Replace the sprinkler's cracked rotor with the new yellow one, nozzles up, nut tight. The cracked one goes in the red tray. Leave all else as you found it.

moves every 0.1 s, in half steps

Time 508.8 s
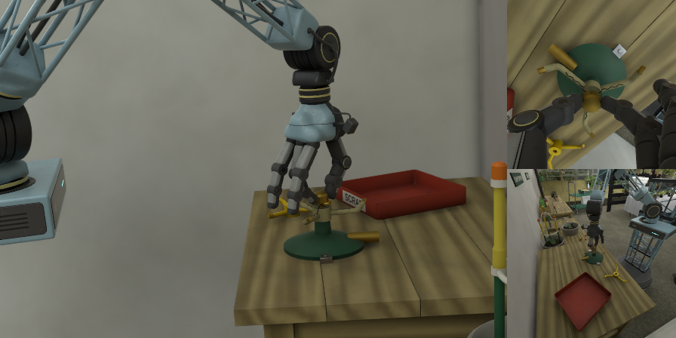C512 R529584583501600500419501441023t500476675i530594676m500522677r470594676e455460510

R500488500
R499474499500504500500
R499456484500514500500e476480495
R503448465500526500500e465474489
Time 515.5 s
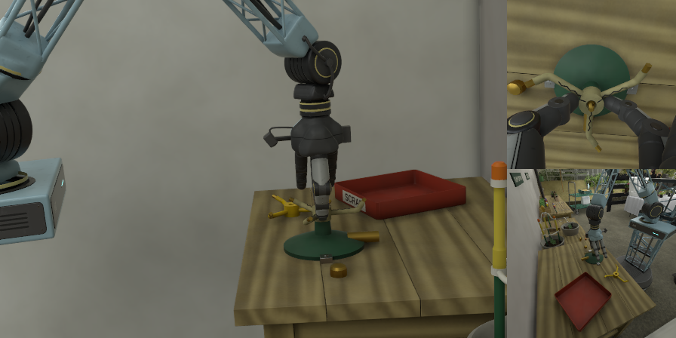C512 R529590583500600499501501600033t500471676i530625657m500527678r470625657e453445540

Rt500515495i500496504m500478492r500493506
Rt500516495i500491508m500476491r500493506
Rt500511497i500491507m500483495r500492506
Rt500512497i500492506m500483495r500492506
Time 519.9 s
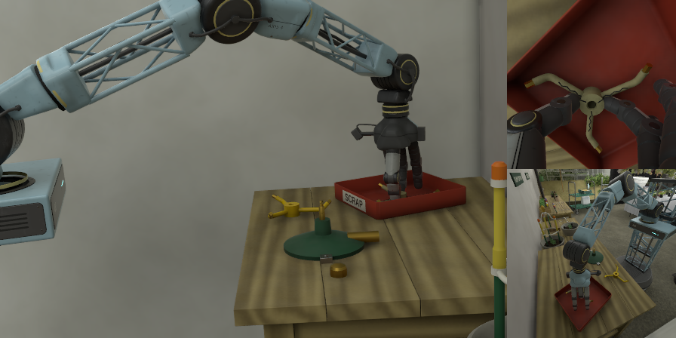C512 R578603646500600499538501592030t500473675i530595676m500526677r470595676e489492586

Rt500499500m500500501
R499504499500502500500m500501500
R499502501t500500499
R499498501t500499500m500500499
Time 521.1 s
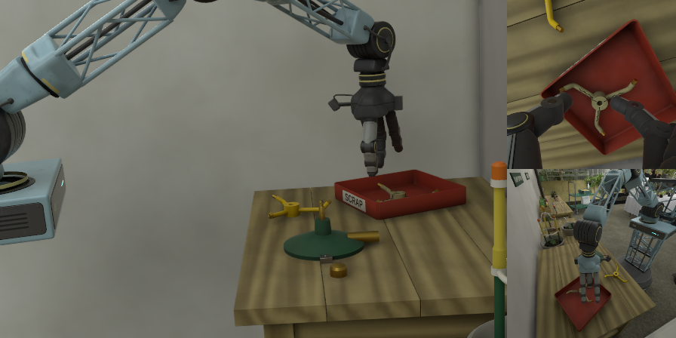C512 R566585645501600500537500593054t500460676i530623659m500538678r470622660e480473581

R395500494500494503500i500502498r500503497
R394500492499494501500
R394498492499492501500
R395498494500492503500r500503497
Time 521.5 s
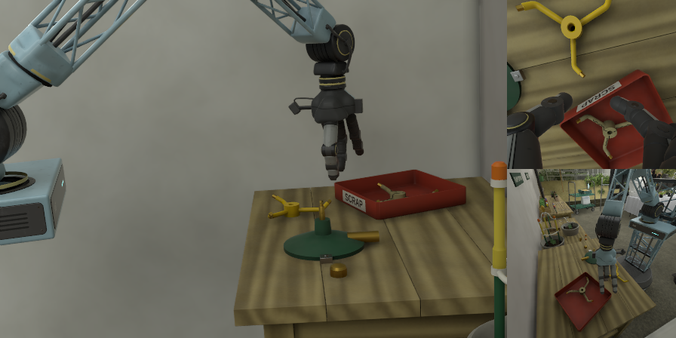C512 R544585643501600499532501595054t500460676i530624657m500538678r470622660e469458576

R395498494500494503500r500504496
R397502492500494503500
R408514493501494501500
R425530493r500503497e483482494
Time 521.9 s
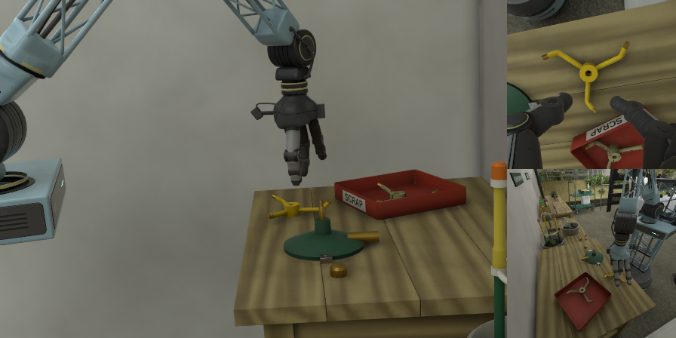C512 R520587641501600500527500596054t500460676i530625657m500538678r470622660e459447575

R456536497500498503500
R483534499
R497522500
Rr500503497
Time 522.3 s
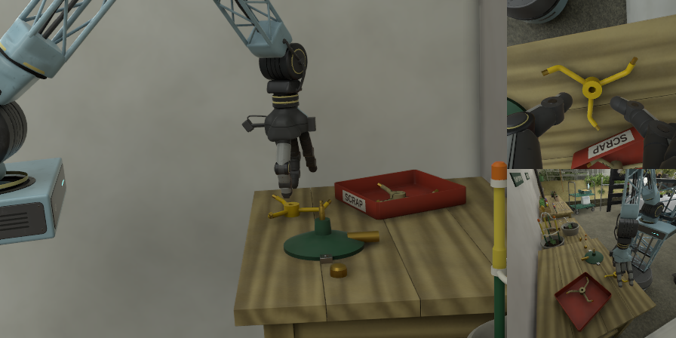C512 R516593641500600500526501596054t500460676i530625657m500538678r470621660e460448575

hold
hold
R499512501r500503497
R499526501
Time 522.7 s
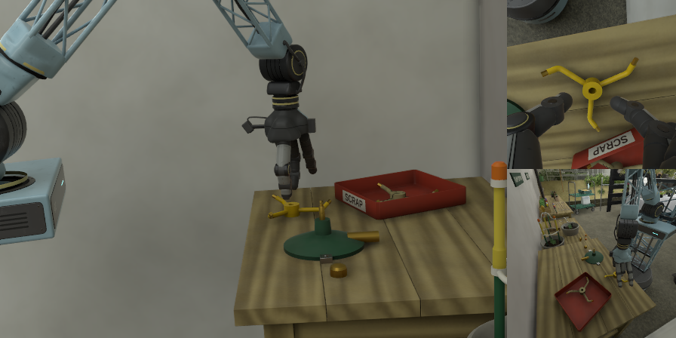C512 R516594641500600500526500596054t500460676i530625657m500538678r470620662e461449575

R499538501500498500500r500503497
R499542501r500503497
R496538501r500506494
R499526501r500507494
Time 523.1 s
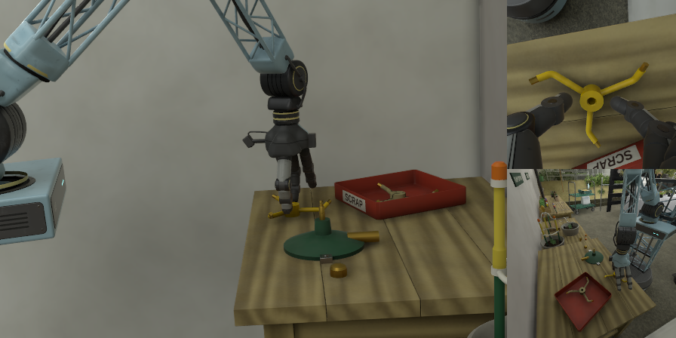C512 R516603642499600500525501597054t500460676i530625657m500538678r470618663e464453577

R500512500
Rr500505496
Rr500502498
Rr500501499
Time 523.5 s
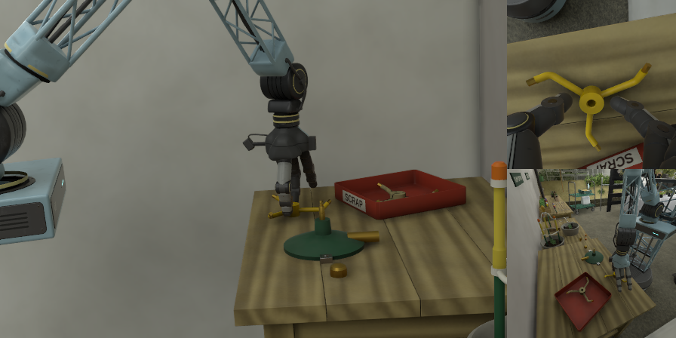C512 R516604642499600500525501597054t500460676i530625657m500538678r470624658e465453578

Rt500502500m500499501
R500502500t500506500m500496501
Rt500509499m500492500
Rt500511500m500490500
Rt500506500m500489500
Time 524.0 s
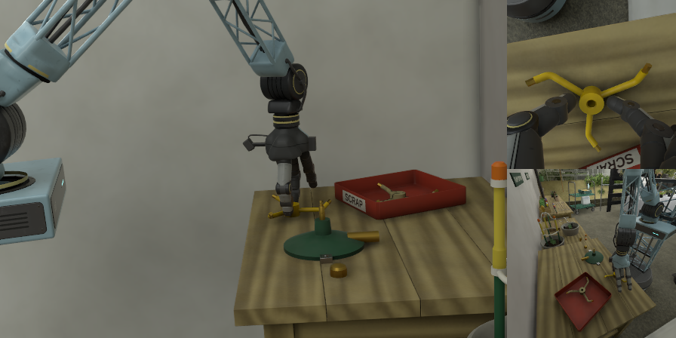C512 R516604642499600500525500597040t500468676i530625657m500531678r470624657e465453578

Rt500505500m500495500
Rt500501499m500499499
Rt500512496i500497503m500484494r500497502
Rt500522492i500494505m500468487r500494505
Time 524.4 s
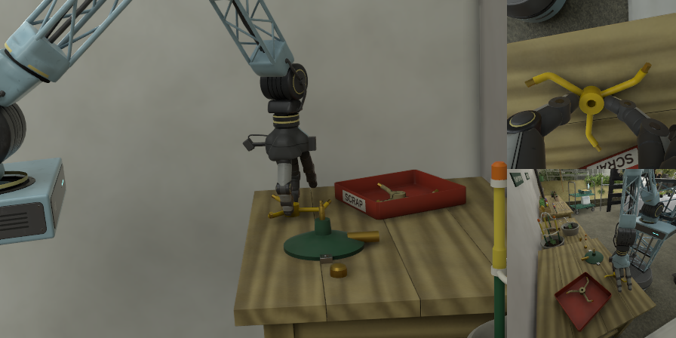C512 R516604642500600500525500597032t500471675i530624657m500526678r470623658e465453578

Rt500528489i500493506m500459480r500493506
R499496501i500492506r500492506
R500484500t500527489i500492506m500459480r500492506
R500468500i500492506r500492506
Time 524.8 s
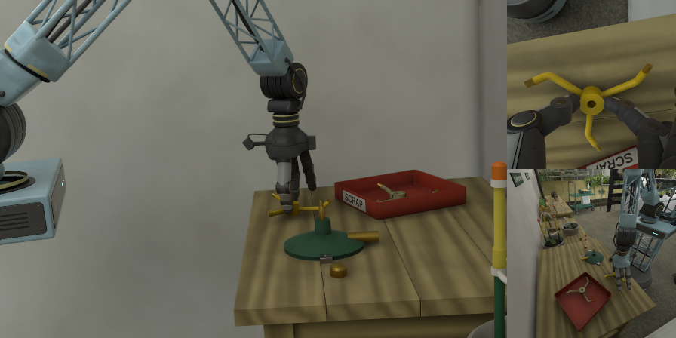C512 R516603642499600500525500597029t500473675i530615665m500525677r470614665e465453578

R500442497i500492505r500492505
R500420494500498500500i500492505r500492505
R505410479500486500500i500492505r500492505
R511414456500472500500i500492505r500492505
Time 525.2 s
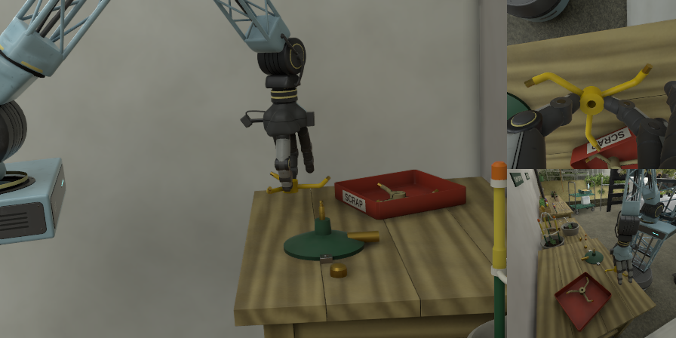C512 R516588640500600500521500598029t500473675i530605671m500525677r470605672e457445573

R516432430500458500500i500492504r500494503
R518450411500446500500e479484419
R521466403500442500500i500495502
R524476400500442500500i500497502r500497501
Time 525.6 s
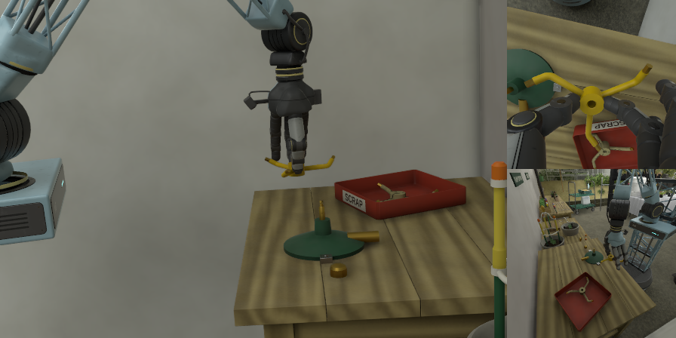C512 R519577625500600500490500599029t500473675i530597675m500525677r470599675e452441557

R523486399500442500500
R523494399499442501500r500497501
R522498397500442500500
R522500400500442500500
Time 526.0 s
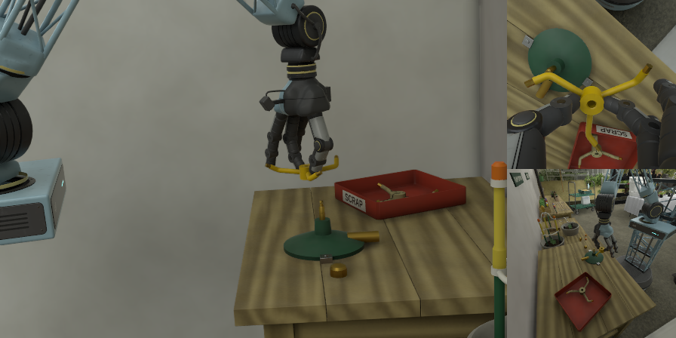C512 R525574601500600500444500583029t500473675i530595677m500525677r470595676e449441541

R520504404500446500500
R520508416499454499500e498520433
R513518444499470499500e504520455
R505524473500486500500
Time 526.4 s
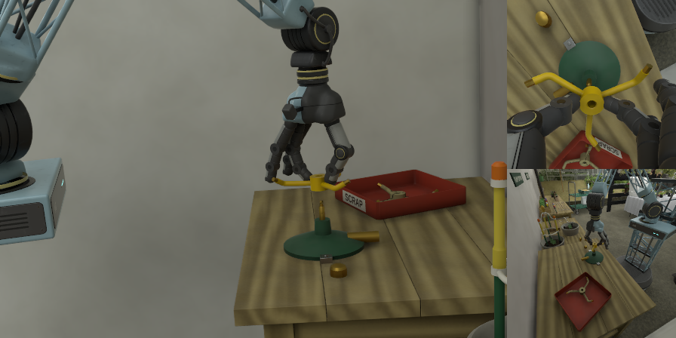C512 R529576583500600500420500560029t500473675i530595677m500525677r470595676e449445527

R503518494
hold
R500500500
hold
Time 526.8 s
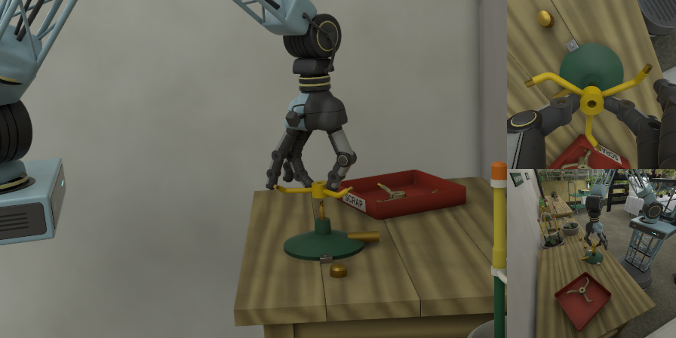C512 R529578583500600500419500559029t500473675i530595677m500525677r470595676e450447526

hold
R499506499
R499512499
R499516499
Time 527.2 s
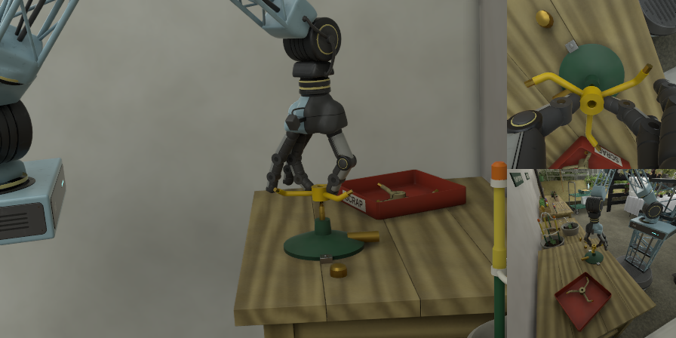C512 R529580582500600500419500559029t500473675i530595677m500525677r470595676e450447526

R500514500
R500514500
R500516500
R499516499
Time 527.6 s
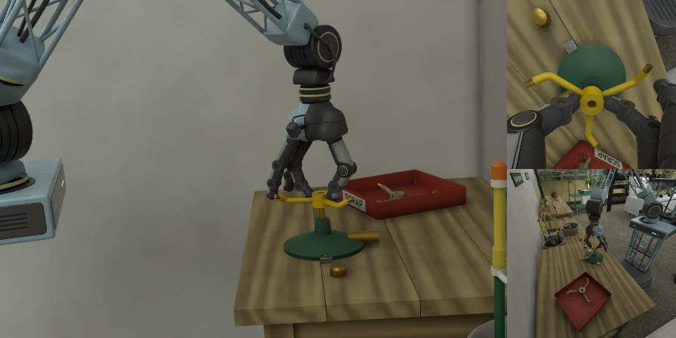C512 R529584582500600500419500559029t500473675i530595677m500525677r470595676e452448526

R500518500
R500520500
R500524500
R500522500
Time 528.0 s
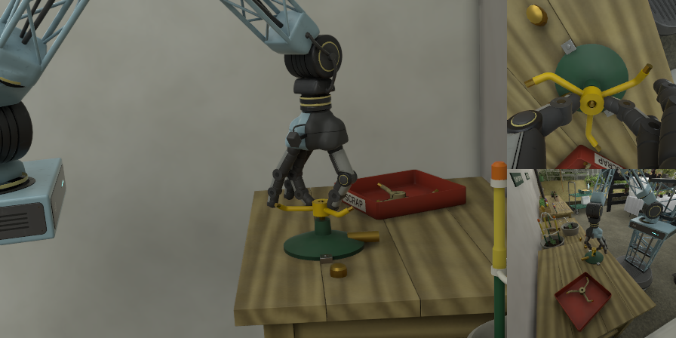C512 R529588582500600500419500559029t500473675i530595677m500525677r470595676e454450526

R500520500
R500512500
R499504499
hold
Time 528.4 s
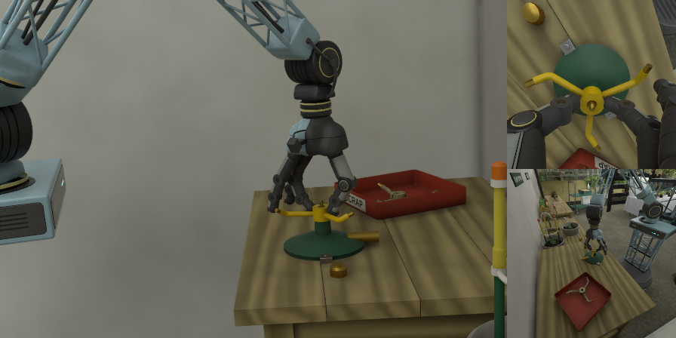C512 R529590582500600500419500559029t500473675i530595677m500525677r470595676e455451526

hold
R500502500
R500504500
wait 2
R500504500500498500500t500514495m500478492
Rt500499500m500499500
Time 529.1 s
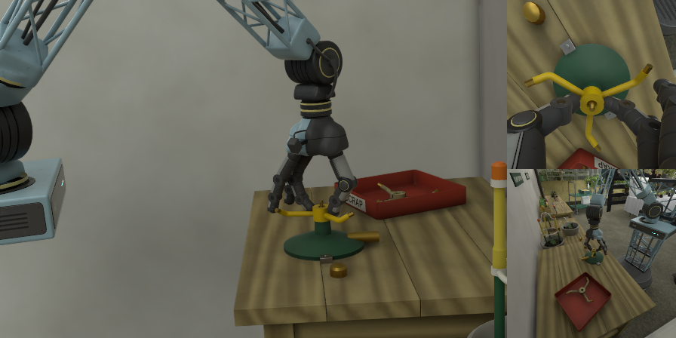C512 R529590582500600500419500558030t500473675i530595677m500526677r470595676e456452526

Rm500500501
R499502499499502499500m500501500
Rt500500499
R500498500t500499500
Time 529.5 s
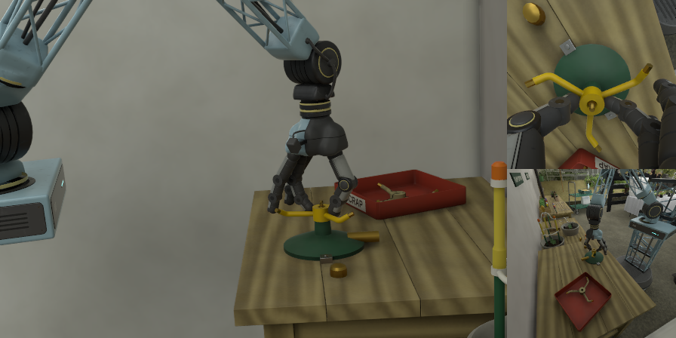C512 R529590582501600500419501559034t500471675i530595677m500528678r470595676e455451527

R500486500t500495500i500502499m500504500r500502499
R500468500t500492500i500515491m500507500r500515492
R499442496500498500500i500517490m500507500r500517491
R502428487500492500500t500496500i500516490m500504500r500516490
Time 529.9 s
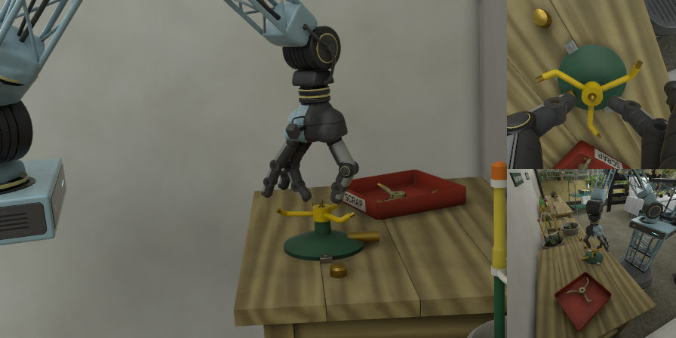C512 R529582582501600500418501558047t500464675i530609669m500534678r470609669e452448527

R503444456500474500500i500515490m500501500r500515489
R505470421500458500500i500512491r500513490
R507490400501448501500i500508493e474520420
R508498397501444501500i500504497e476528416
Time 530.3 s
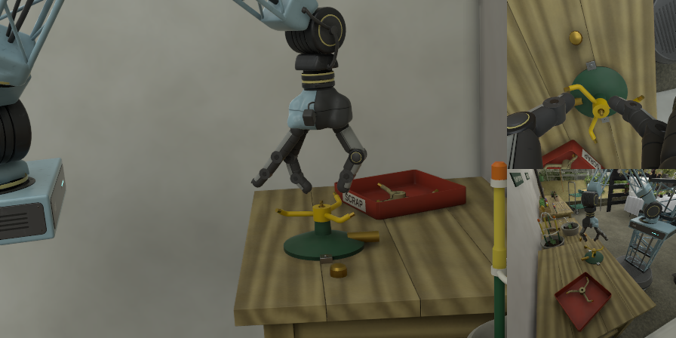C512 R530575565500600500404500529048t500464675i530620661m500535678r470623658e444447516

R509502398500442500500i500505496r500502498e476530421
R507510403499446499500e478530427
R505536418499456499500
R503566439500468500500
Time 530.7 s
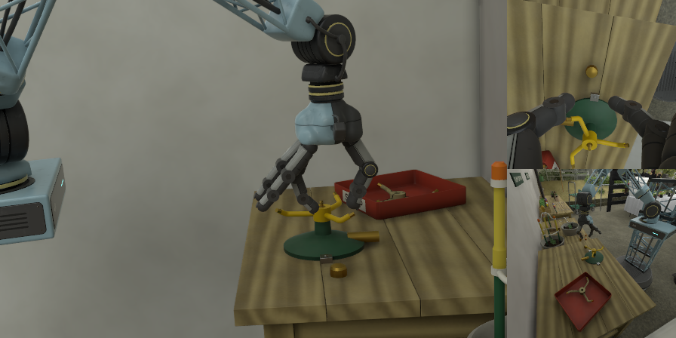C512 R531579547501600500400501496048t500464675i530624658m500535678r470624657e441455500

R502582470500482500500
R500582492
R499564501
R499542501
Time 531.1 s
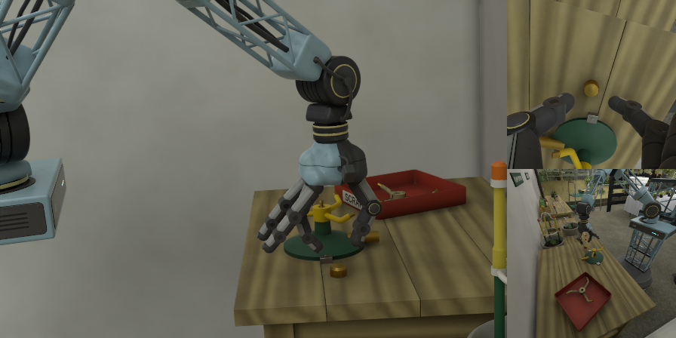C512 R532596543500600500401500487048t500464675i530623658m500535678r470625657e446463496

R499520501
hold
hold
hold
hold
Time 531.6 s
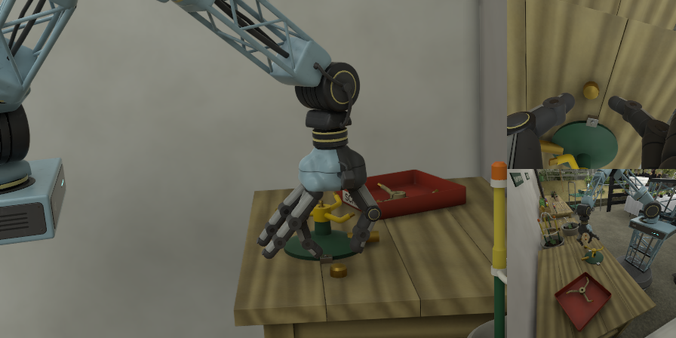C512 R531598543501600500401501488048t500464675i530623658m500535678r470625657e448464496

R500514500t500500501i500501499m500499500
R500528500
R501536501t500507499i500499500m500489498r500497503
R501534501t500501500i500502498m500499500r500501500
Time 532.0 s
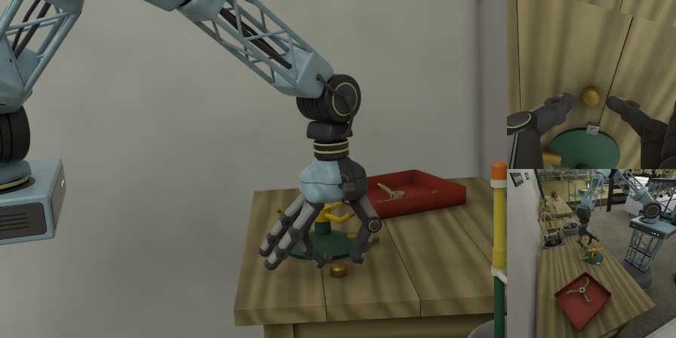C512 R532603543500600500401500488040t500466675i530620661m500530677r470624658e450466496

R499528501t500503500m500497500r500501500
R500520500t500500501i500503497m500503501e507514493
Ri500505496m500501501
R500502500
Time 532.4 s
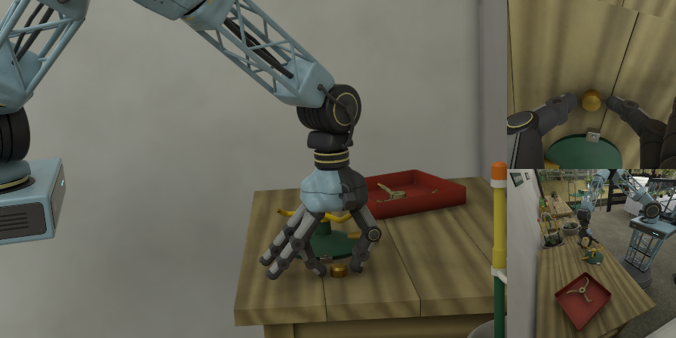C512 R532607544501600500401501488041t500467676i530621660m500531678r470623658e452469495

Rt500499500r500502498
hold
Rt500502500i500502498m500499500r500502498
Rt500506500m500495500
Rt500509500m500492500
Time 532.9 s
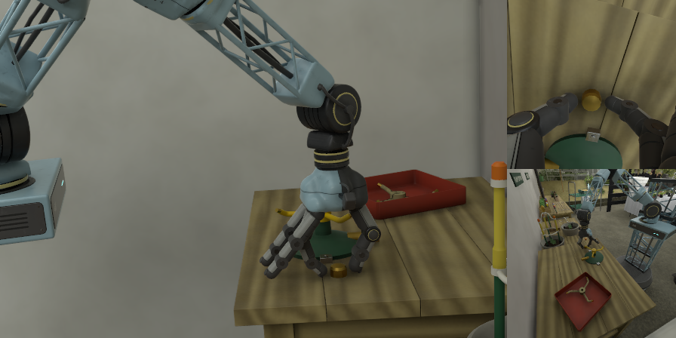C512 R532607544501600500401501488039t500468676i530623659m500530678r470623659e452469495

Rt500501500m500497500
Rt500507498i500501499m500491498r500501499
Rt500513496i500497502m500483494r500497502
R499500499t500517495i500493505m500478492r500493506
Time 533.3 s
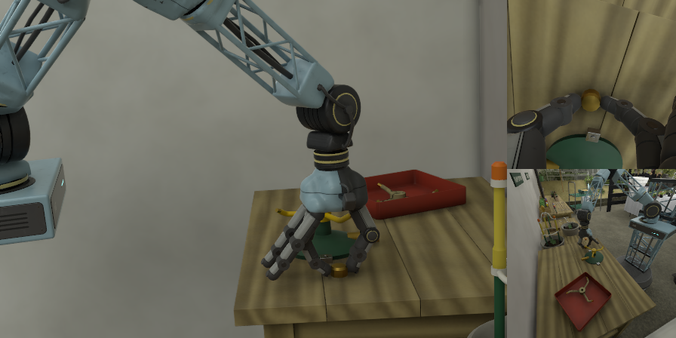C512 R532607544501600500401501488024t500474675i530618663m500522677r470618663e452469495

R499490499i500492506r500492506
R500474500t500515495i500495504m500480492r500494504
R501450501i500498501m500479492r500495503
R500428500r500493504
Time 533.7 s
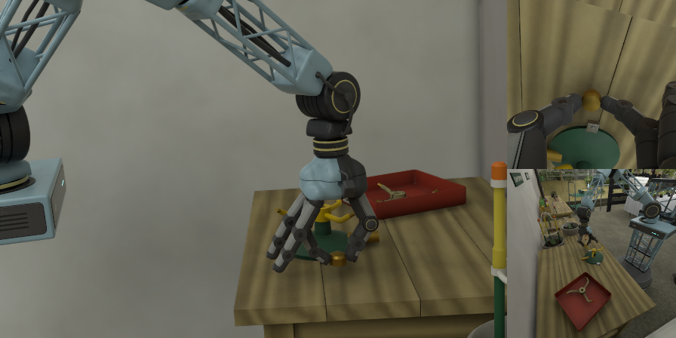C512 R532599544501600500401501488024t500475675i530607671m500522677r470610669e449466495

R500408500i500500499r500492505
R500398503500498500500i500502498r500492505
R498402521500492500500r500493504e467462512
R497418544500484500500
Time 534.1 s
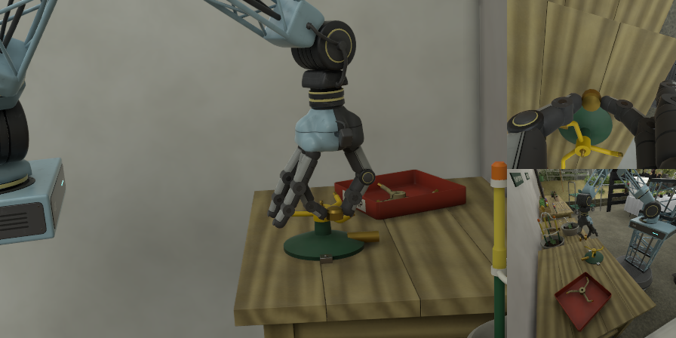C512 R531581545501600500401501485024t500475675i530602674m500522677r470601674e441456498

R496452575501474501500
R495484597500466503500
R494500607499464501500r500498501
R492502609500462500500
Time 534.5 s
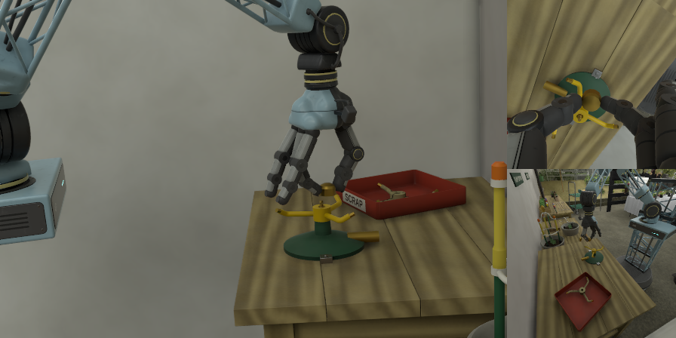C512 R530575567500600500408500460024t500475675i530602674m500522677r470599675e445455504

R491504602501464499500
R493510589501468499500e539520524
R497520555501480499500
R499528523501492501500
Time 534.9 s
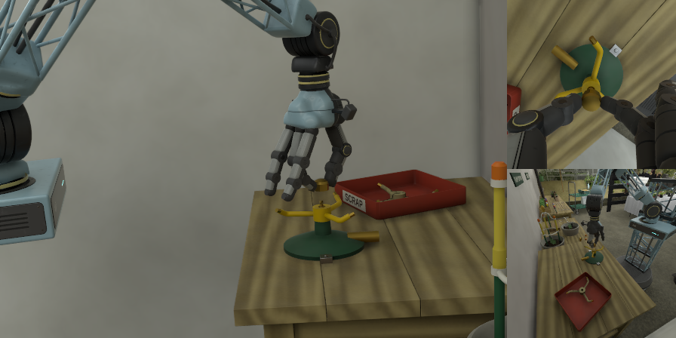C512 R529578582501600500418500443024t500475675i530602674m500522677r470598675e453458510

R501522501
hold
hold
hold
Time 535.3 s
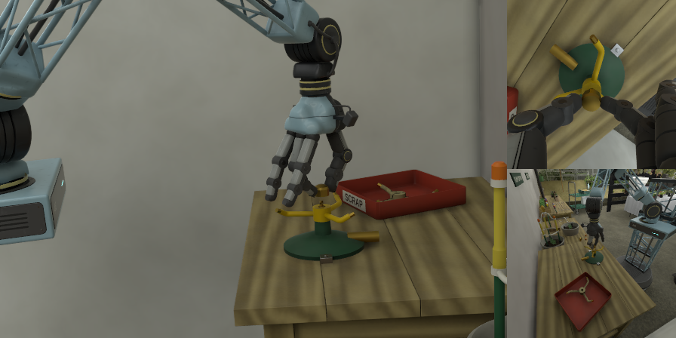C512 R529580582500600500418500443024t500475675i530602674m500522677r470598675e455460509

R500506500
R497510500
R497512500
R500512500
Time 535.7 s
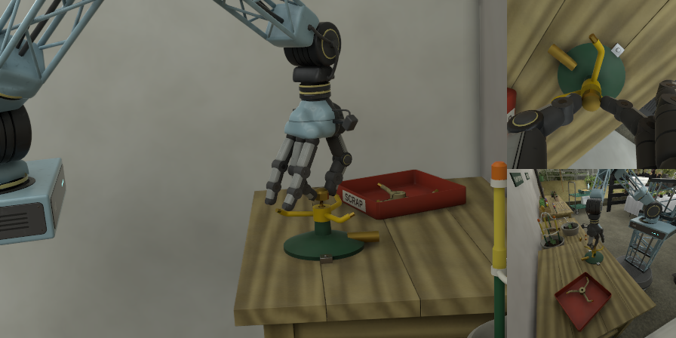C512 R529582582500600500418500443024t500475675i530602674m500522677r470598675e455461509

R500512500
R500510500
hold
hold
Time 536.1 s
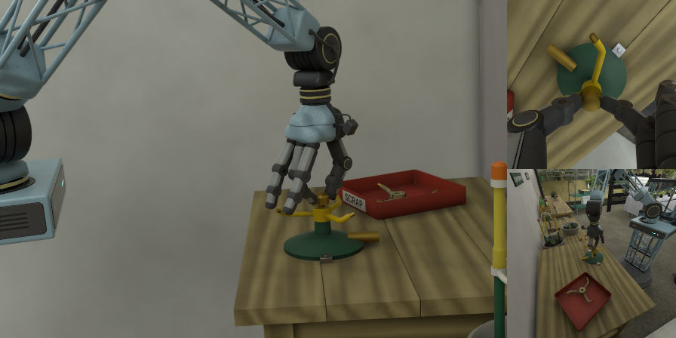C512 R529584583500600500418500443024t500475675i530602674m500522677r470598675e456462510

hold
hold
R501500499499510499500
R501502499499522499500
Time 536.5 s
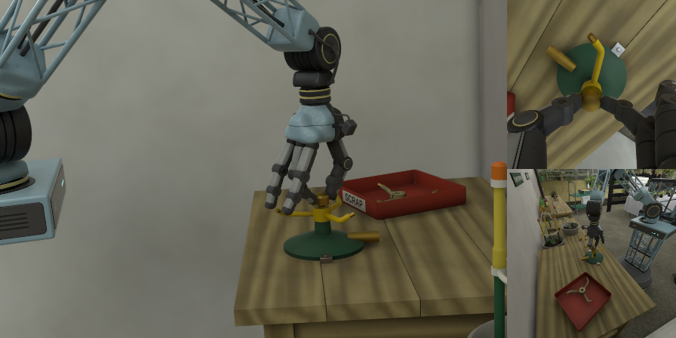C512 R529584583501600500415500447024t500475675i530602674m500522677r470598675e456461510

R501500499500532500500
R501500499500540500500
R501500499500562500500
R501500499500584500500e492470535
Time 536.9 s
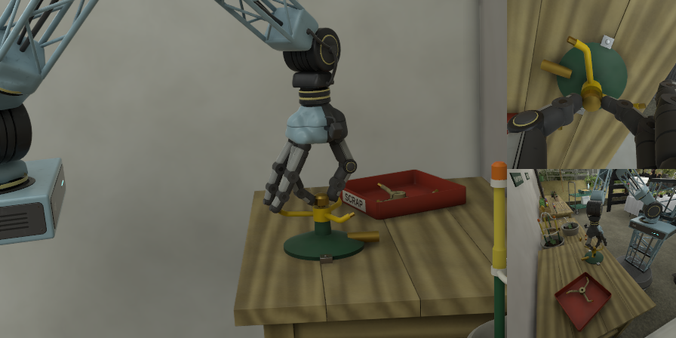C512 R529585583501600500403501474024t500476675i530602674m500522677r470598675e455457515

R500498497499594501500
R500500497499596501500
R500500497499598501500
R500498497501598501500
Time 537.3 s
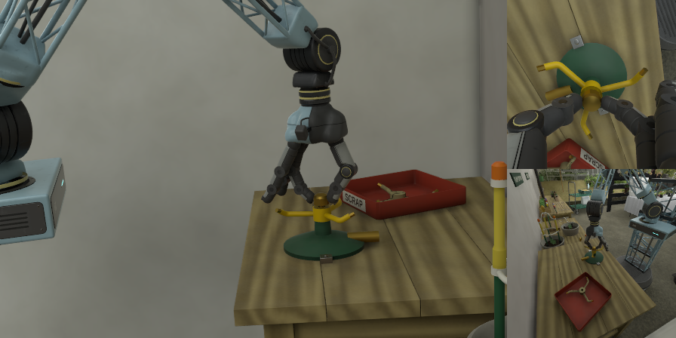C512 R529585583501600500414501551024t500476675i530602674m500523677r470598675e453450524

R500500497501596501500
R500500497499596501500e493478545
R499500499499598501500
R499500499499598501500
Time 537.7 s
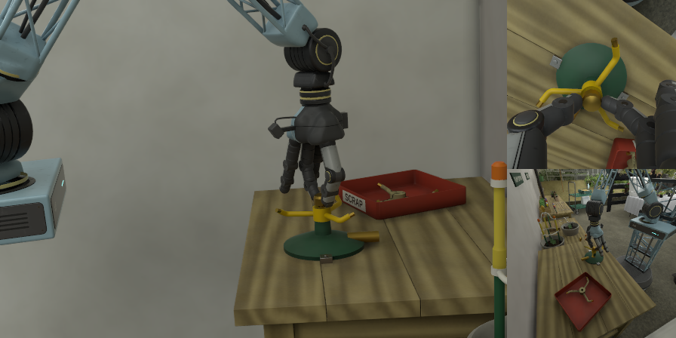C512 R529585583500600500468501595024t500476675i530602674m500523677r470598675e451445534

R499500499499600501500
R499500499499600501500
R499500499500600500500
R499500499500600500500
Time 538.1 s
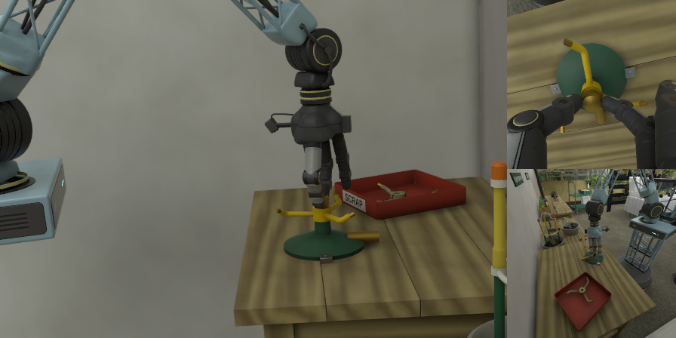C512 R529585583500600499541501591024t500476675i530602674m500523677r470598675e450441545

R499500499500600500500e493490537
R500500500500600500500
R499498499500600500500
R500500500500600500500
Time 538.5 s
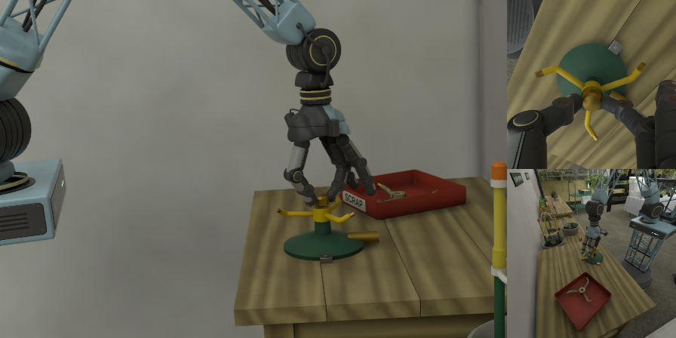C512 R529584583500600500592500539023t500476675i530602674m500523677r470598675e448439553

R500500500500600500500
R500498500500598500500
R500500500499598501500
R501500499500600500500
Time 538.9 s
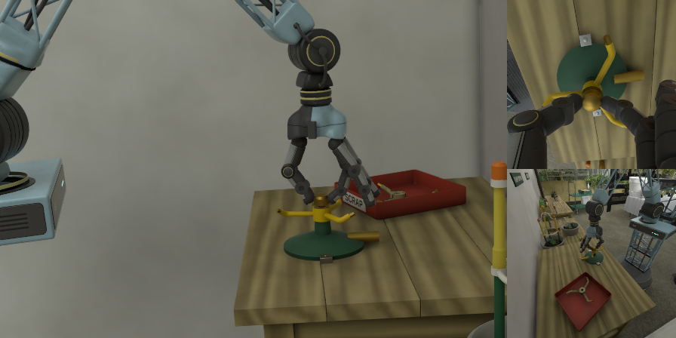C512 R529584583499600500594501467023t500476675i530602674m500523677r470598675e447437563

R501498499500598500500e496496531
R500500497500596500500
R500500497500596500500
R499498499497594500500
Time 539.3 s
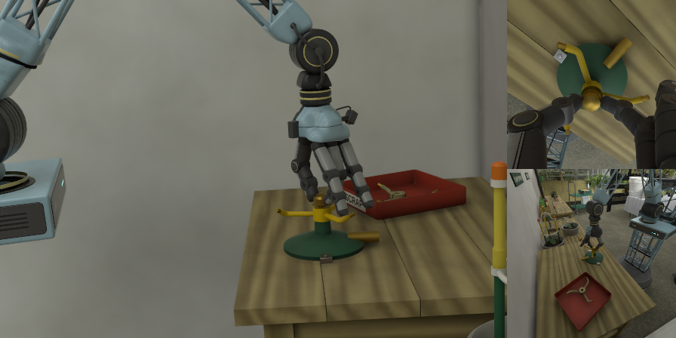C512 R529584583500600501556501417024t500475675i530602674m500522677r470598675e446436570

R499500499497594500500
R499500499500596500500
R500498497500596500500
R500500497499594501500e496502534
